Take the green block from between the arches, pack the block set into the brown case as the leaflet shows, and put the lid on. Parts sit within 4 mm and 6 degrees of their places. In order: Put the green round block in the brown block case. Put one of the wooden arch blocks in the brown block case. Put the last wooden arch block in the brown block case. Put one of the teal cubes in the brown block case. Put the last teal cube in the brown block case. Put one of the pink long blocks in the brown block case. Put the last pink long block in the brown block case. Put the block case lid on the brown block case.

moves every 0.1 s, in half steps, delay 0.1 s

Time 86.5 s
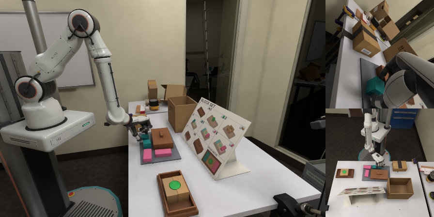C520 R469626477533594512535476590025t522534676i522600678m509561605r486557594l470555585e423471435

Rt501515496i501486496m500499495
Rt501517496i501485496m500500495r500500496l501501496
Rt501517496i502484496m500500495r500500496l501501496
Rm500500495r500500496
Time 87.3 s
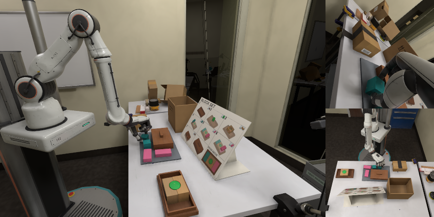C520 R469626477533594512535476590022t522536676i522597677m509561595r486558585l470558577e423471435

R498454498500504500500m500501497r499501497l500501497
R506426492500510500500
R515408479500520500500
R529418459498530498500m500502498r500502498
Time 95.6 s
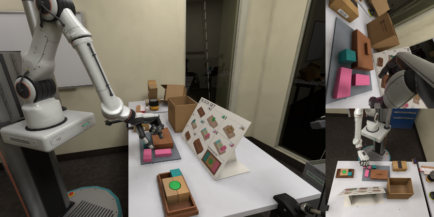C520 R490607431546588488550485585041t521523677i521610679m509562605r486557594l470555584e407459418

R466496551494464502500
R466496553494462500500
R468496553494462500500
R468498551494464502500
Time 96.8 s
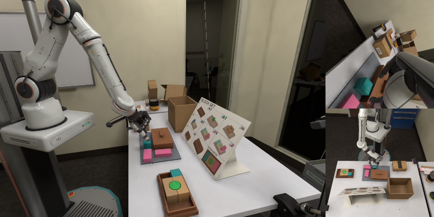C520 R474613459546588509480501598041t521523677i521610679m509562605r486557594l470555584e411460426

R498512498
hold
hold
hold
R498510500t500503499i500497499
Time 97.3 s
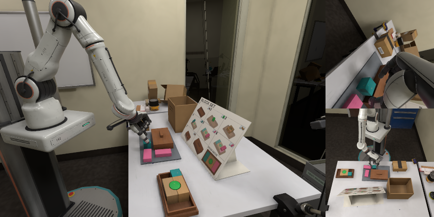C520 R474616459546588509480500598041t521523677i521610679m509562605r486557594l470555584e414463425

R498522500500498500500t501509499i501491499m500500498r500500498l500501499
R498526498t500503500i500497500m499500500r499500500l500501500
R498522498t500508499i500492499m500500498r500500498l500501498
R496518498t499498500i499502500m500500501r500500501l500500501
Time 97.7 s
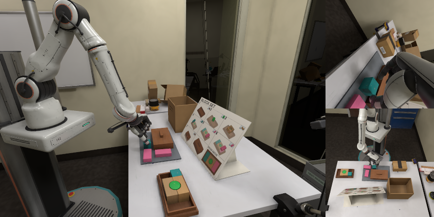C520 R474619459546588510479500598034t522528676i522604678m509562605r486557593l470556584e417465425

R498512500t500501500i500499500
R498506500t500501500i500499500m500500501r500500501
R498504500t500500501i500499500m500500501
Rt500503500i500497500m500500499r500500499
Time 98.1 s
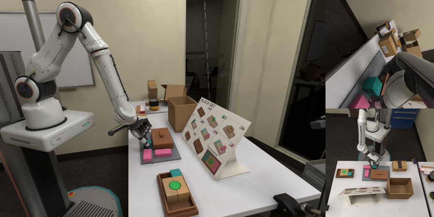C520 R474623459546588510479500598031t521530676i522603678m509562605r486557594l470556584e420468425

Rt500499500i500501500m500500501r499500500
Rt500502500i499499500
R498498498t500507500i499494500m500500501
Rt500501500i499500500
Rt501505499i501495499m500500498r501500499l501500499
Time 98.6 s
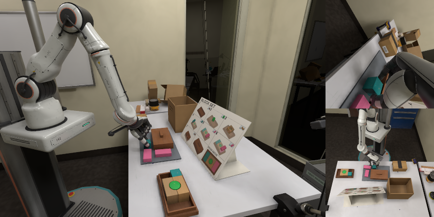C520 R474624459546588510479500598028t521533677i521601678m509562606r485557594l469556585e420468425

Rt501511498i502488498m500500496r501500496l501500496
Rt501519496i502481496m500499495
Rm500500495r500500496l501501496
Rt501517496i502483496m500500495r500500496l501501496
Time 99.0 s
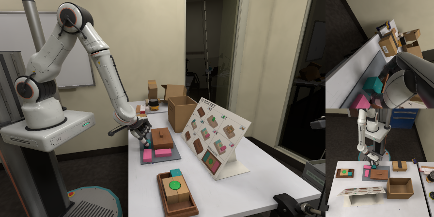C520 R474624459546588510479500598022t522537676i522597677m509562603r486557591l470556582e420468425

Rm500500495r500500496
Rm500500496r500501496l500501497
Rt501517496m500500496r499501496l500501497
R498494498m500500496r499501496l500501497
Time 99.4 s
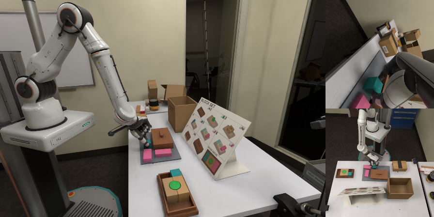C520 R474624459546588510479500598021t521537676i522597678m509561596r486557586l470557578e420468425

R498472498500502498500m500500496r499501496l500501497
R496448496500506498500
R491438486500518498500m500502498r500502498l500501498
R493440476502530498500
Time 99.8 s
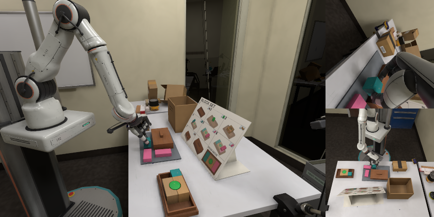C520 R474618459547588509481500598021t521537676i522597678m509561591r486558581l469559574e415464425

R499448466502534496500
R505460460500534496500t502517496m500501499r499502499
R510472456500536496500
R516480453500536498500
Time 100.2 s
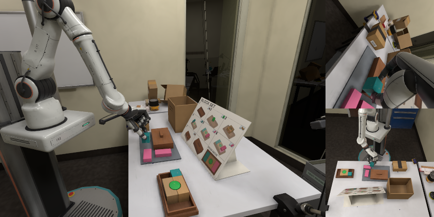C520 R474607451549587498506500600022t521537676i522597678m509563590r486560580l469559573e402455425

R520486451500536498500
R522490449498536496500
R524492447498536496500
R524494447498534498500
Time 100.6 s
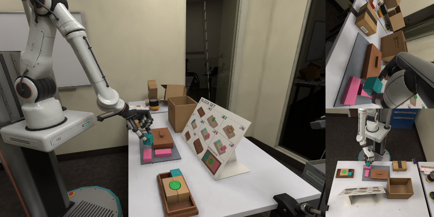C520 R479604440548586484533499594022t522537676i522597678m509564589r485561580l469559573e398453424

R524494447498534498500
R526494445498536498500
R528494443498536498500
R528494445498536498500
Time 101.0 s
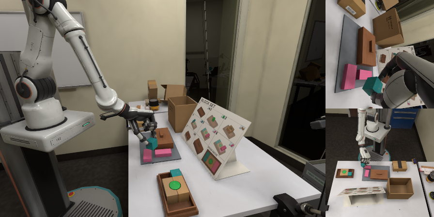C520 R483603429544586474554498584022t522537676i522597678m509564589r485561580l469559573e398453423

R528494445498536498500
R526496445498534500500
R528496443498534500500
R528496443498536500500
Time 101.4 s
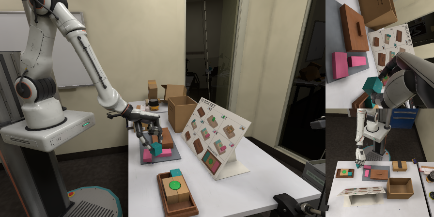C520 R489602416535586463575498566022t522537676i522597678m509564589r485561580l469559573e399453423

R530496443498536500500
R528498445500534500500
R526502449500534500500
R522508455500532502500
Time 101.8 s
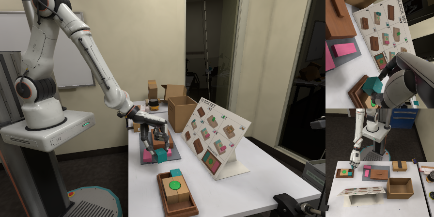C520 R496602401521587456591498540022t522537676i522597678m509564589r485561580l469559573e403455422

R515518467502526502500
R509524482502520500500
R504530492500512500500
R500532498
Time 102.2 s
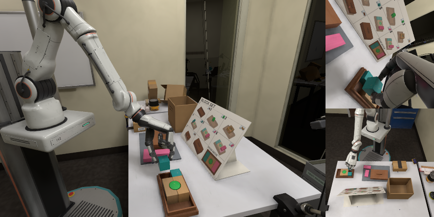C520 R499605394511589455598499522022t522537676i522597678m509564589r485561580l469559573e408459421

R500520500
hold
hold
hold
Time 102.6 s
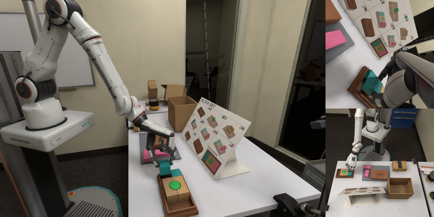C520 R500611393509589455598500519022t522537676i522597678m509564589r485561580l469559573e412462421

hold
R498502498
R496508496
R496510496
R498508498
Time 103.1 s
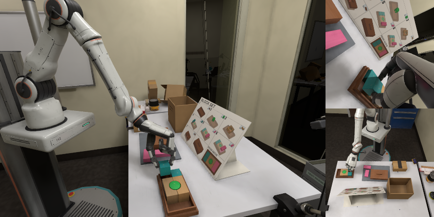C520 R499612393509589455598500519022t522537676i522597678m509564589r485561580l469559573e413462420

R500506500
R500508498
R502506496
R504506496
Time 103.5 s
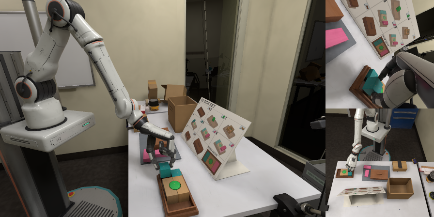C520 R500614393509589454598500519022t522537676i522597678m509564589r485561580l469559573e415464420

R504504496
R504504496
R502506498
R500508500
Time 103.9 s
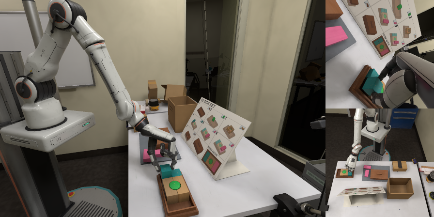C520 R501616392509589454598500519022t522537676i522597678m509564589r485561580l469559573e416465419

R498508500
R498508500
R498508500
R498508500
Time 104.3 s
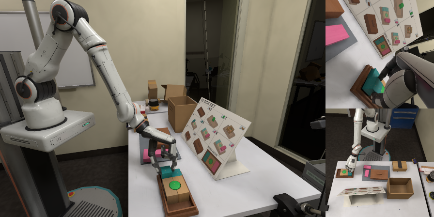C520 R501618392509589454598500519022t522537676i522597678m509564589r485561580l469559573e418467419

hold
R498500498
hold
hold
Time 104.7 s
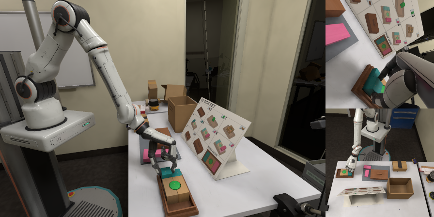C520 R501619392509589454598500519022t522537676i522597678m509564589r485561580l469559573e419468419

R498498500t501515497i502486497
Rt500506499i500494499
Rt500499500i500501500
Ri500501500
Rt500498500i500502500
Rt500498500i500502500
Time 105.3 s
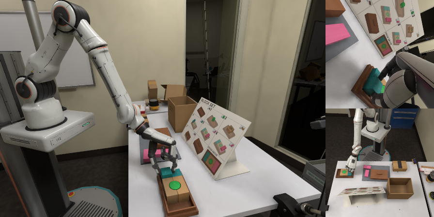C520 R501619392509589454598500519024t522535676i522599678m509564589r485561580l469559573e419468419

Rt500496500i500503500
Rt500495500m500499505r500498503l500499502
Ri500502500m500498510r500499505l500499505
Ri500502500m500497511r501496507l500498505
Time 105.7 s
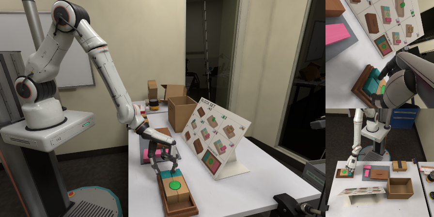C520 R501619392509589454598500519029t522532676i522601678m509564590r485560580l469559573e419468419

Rt500498500m499499510r500498508l501497508
R498478500500498500500t500493500i500507500r500499507
R496452502500496500500t500488500i500512500m500500503r500500506l501499505
R490448510498486498500t500484500i500516500m500501502r500500503
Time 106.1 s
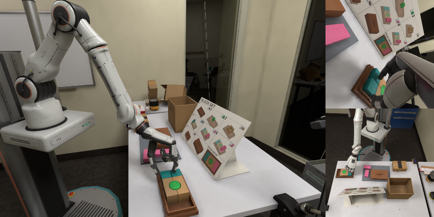C520 R501618392509589454598500520033t522528676i522605678m509561603r486557590l469556581e418467419

R483464521496474498500t500482500i500518500r500500502l501500502
R479478529496468498500t500482500i500518500
R475488535496466498500t500486500i500513500
R471494541498464498500
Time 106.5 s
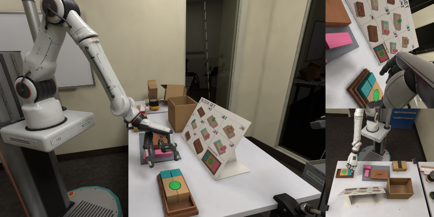C520 R499609396519587454593499536065t521508676i522626678m509562605r486557593l470556584e410460419

R470498543500464498500
R470502543502464500500
R470504545502464502500
R470504545502464502500
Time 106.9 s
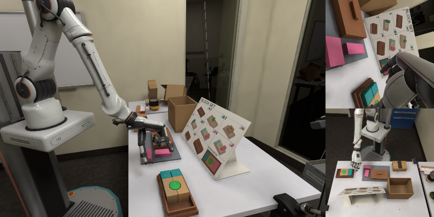C520 R495608404530585458582499557077t521499676i522633678m509562605r486557594l470555584e406458419

R470502543502464500500
R471502541504464502500
R472504543504464502500
R469504541502464502500
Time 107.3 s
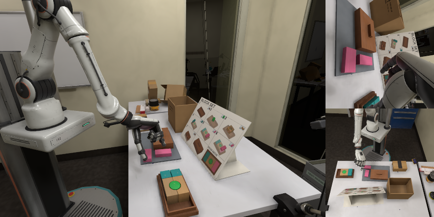C520 R488609416541586469561499579077t521499676i522633678m509562605r486557594l470555584e405457418

R471504541502464504500
R473504539502464504500
R473506539502464504500
R475506537502464504500
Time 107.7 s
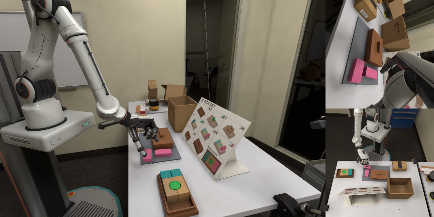C520 R483609426547586481537500593077t521499676i522633678m509562605r486557594l470555584e404457417

R477508535502464504500
R479512529502464504500
R483518523502466504500
R487526517502472504500
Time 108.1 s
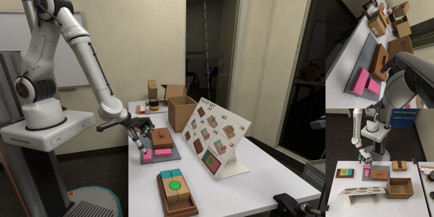C520 R478611434549587494511501599077t521499676i522633678m509562605r486557594l470555584e407459416

R492532508502480504500
R496536504502488502500
R498536500
R498524500500500500500
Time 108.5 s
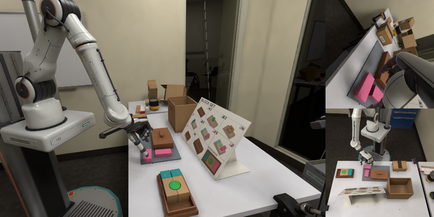C520 R476618437547588502495500600077t521499676i522633678m509562605r486557594l470555584e414464414

hold
hold
R496510500t500503500i500498500
R496522502500500502500
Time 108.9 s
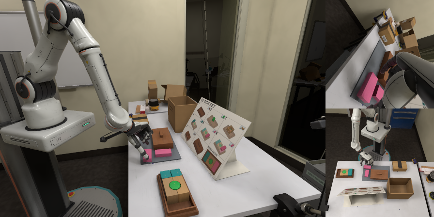C520 R476622437547588502495500600077t521499676i522633678m509562605r486557594l470555584e416467413

R498526502t500509501i500492501m500500498r500500498l500500499
R500522500t500502500i500499500m500500501r500500501l501500500
R498518498t500508501i500493501m500500499r500500499l500500499
R498512498t500500499i500501500m500500501r500500501l500500501
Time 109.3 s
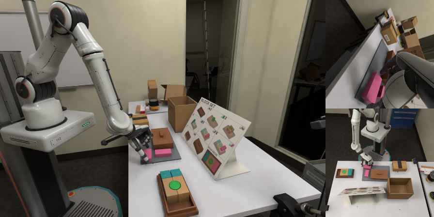C520 R476627437546589502494500600068t522506677i522627679m509562604r486557593l470555584e420471412

R496508500t500502500i500499500
R498504500t500507500i500494500m500500498r500500498l501500498
Rt500499500i500499499m500500501r500500501l501500500
Rt500505500i500497500m500500499r500500499l501500499
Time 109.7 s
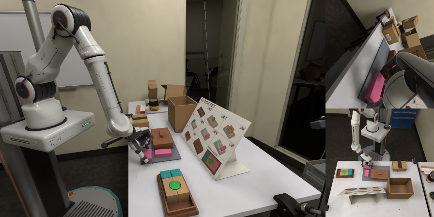C520 R476630437546589502495500600064t522508677i522626679m509562605r486557593l469555584e422472412

Rt500501500i500501500m500500502r500500501l500500502
Rt500504500i500496500l500500501
Rt500504500i500491500r500500501
hold
Rt500503500i500499500
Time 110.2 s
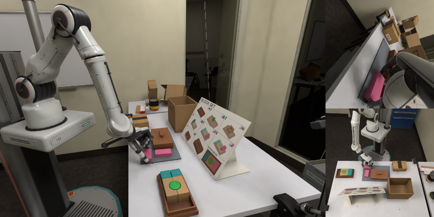C520 R476630437546589502495500600058t522512677i522621678m509562606r486557593l470555585e422472412

Rt500511500i500494500m500500497r500500497l500501497
Rt501518499i501486499m500499495r500500496l501500496
Rt501519499i501483499r500500496l501501496
Rt501519498i502481498m500500495r500500496l501501496
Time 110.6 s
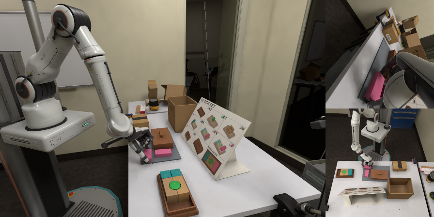C520 R476630437546589502495500600056t522514677i521621678m509562604r486557592l470556583e422472412

Rt500520498i501480498m500500495r500500496l501501496
Ri501481499r500501496
Rm500500496r500501496l500501497
Rm501500496r500501496l500501497
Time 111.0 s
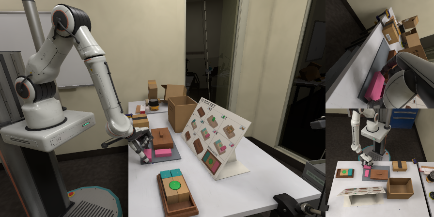C520 R476630437546589502495500600055t521514677i521620678m509562597r486557586l470557578e422472412

R498494500
R496474498500502500500m500500496r499501496l500501497
R496452492500506498500
R495446474500518498500m500501497r499502498l500501498
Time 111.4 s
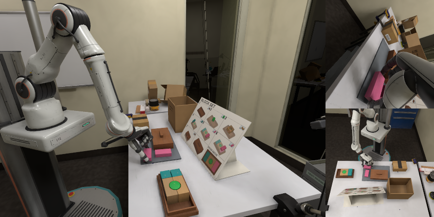C520 R476627437546589502495500600055t521515677i521620678m509562593r486558582l470558574e420471412

R498454456500530498500
R506464444498534498500t501519499m500502498r500502499
R514470437498534498500
R520474433498536498500
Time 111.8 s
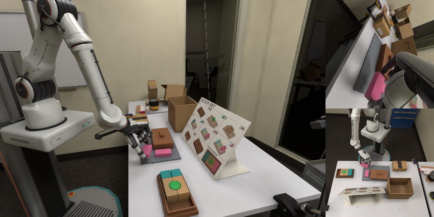C520 R476618430547588494511500599055t521515677i521620678m509563590r486560580l469559573e411462412

R524478433496536498500
R530480433496534496500
R534482433496534496500
R537484431496536498500
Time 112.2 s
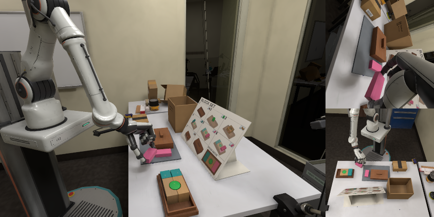C520 R482613413545587479540501592056t521515677i521620678m509564589r486560580l469559572e406460410

R539486431496536498500
R539488431498536496500
R543488430498536496500
R543490430498536498500
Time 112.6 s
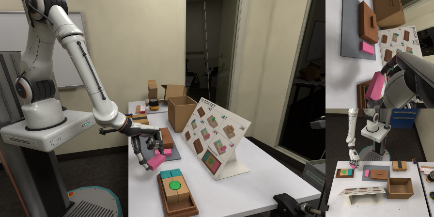C520 R491610396538586467564501577056t521515677i521620678m509564589r486560580l469559572e406460409

R543490430496534498500
R545490430496534498500
R544490432498536498500
R543494430500536498500
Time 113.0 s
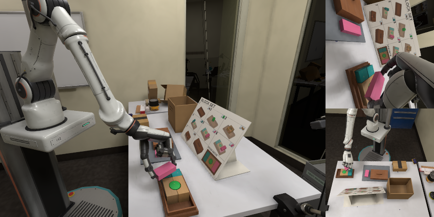C520 R500608380528586458582501557056t521515677i521620678m509564589r486560580l469559572e408462407

R543496430500534500500
R538500439502532500500
R534504447502532500500
R525514461502526500500
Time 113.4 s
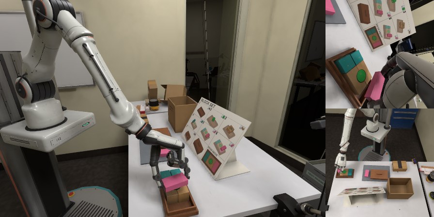C520 R508608367517587454593501537056t521515677i521620678m509564589r486560580l469559572e413467405

R517522475504518500500
R508528488502510500500
R502530496
R498520500
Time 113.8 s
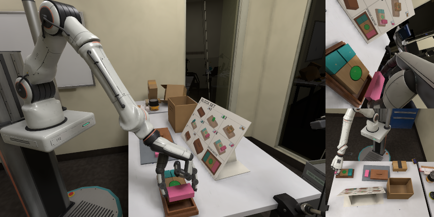C520 R513613359508589456598501519056t521515677i521620678m509564589r486560580l469559572e418472403

hold
hold
hold
hold
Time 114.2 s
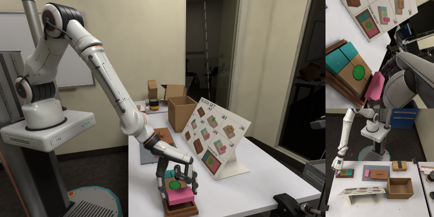C520 R513616359508589455598501519056t521515677i521620678m509564589r486560580l469559572e419474402

R498502502
R498508502500500498500
R498510502
R498508500
R498506500
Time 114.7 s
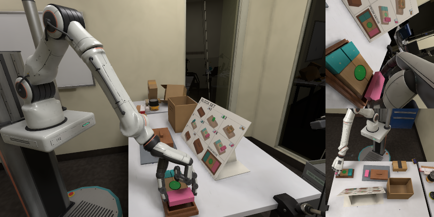C520 R513618359509589455598500519056t521515677i521620678m509564589r486560580l469559572e420475402

R498508500
R498508502
R498506504
R496506506
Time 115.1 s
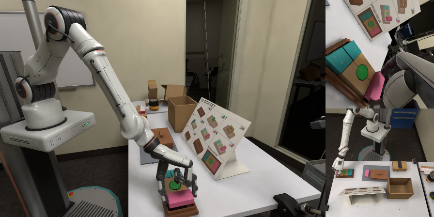C520 R513620359509589455598500519056t521515677i521620678m509564589r486560580l469559572e421476402

R496506506
R498506506
R498506504
R498508502
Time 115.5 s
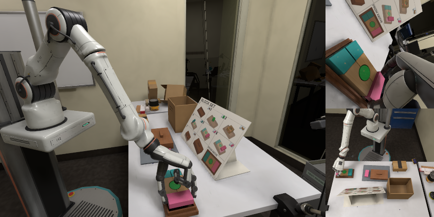C520 R512622360509589455598500519056t521515677i521620678m509564589r486560580l469559572e422477402

R498508502
R498508502
R498508500
hold
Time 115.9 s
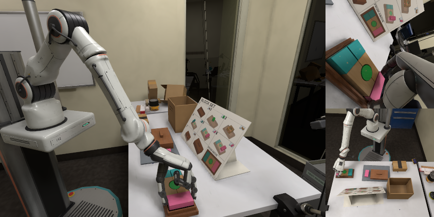C520 R512624361509589455598500519056t521515677i521620678m509564589r486560580l469559572e423478402

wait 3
Rt501514499i501485499
Rt500505500i500495500
Rt500499500i500501500
Rt500499500i500501500
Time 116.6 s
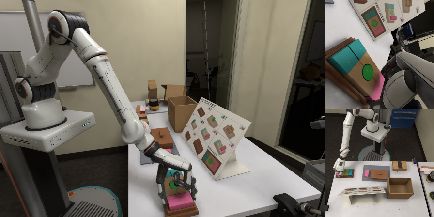C520 R512625360509589455598500519056t521515677i521620678m509564589r486560580l469559572e424479401

Rt500498500i500502500
Rt500498500i500502500
Rt500493500i500506500m500499503r500499502l500499502
Ri500504500m500499508r500498506
Rm500499508r500498505l501497507
